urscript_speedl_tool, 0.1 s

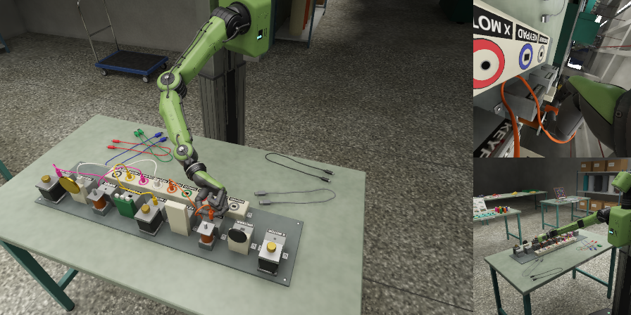R -82 695 528, -9 37 -92, 100 0 -10, 2, tips 19 34 106, 18 57 108, 7 45 62, -10 43 56. Base. Camera 796, -1 66 75, 100 1 0

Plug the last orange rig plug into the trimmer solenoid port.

speedl(in_tool([0.017, -0.010, -0.003, 0.05, 0.08, 0.05]), a=5)
rq_move(254)
set_thumb([0.000, 0.000, 0.000])
set_index([0.000, 0.000, 0.000])
set_middle([0.000, 0.000, 0.000])
set_ring([0.000, 0.000, 0.000])
set_base([0.000, 0.000, 0.00])
